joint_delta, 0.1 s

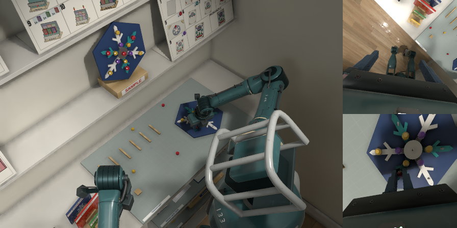R joints 53 100 -87 114 64 -52 75, 305 -524 37, 18 -19 -96, -74 -67 0, 15. L joints 112 32 -77 99 -67 110 -107, 401 115 388, 0 0 -100, 0 -100 0, 110. Torso joints 365. Base. Camera 139 481 1354, 18 -61 -77, -96 -27 -1

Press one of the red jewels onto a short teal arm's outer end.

R500500500500500500500515 B500500500
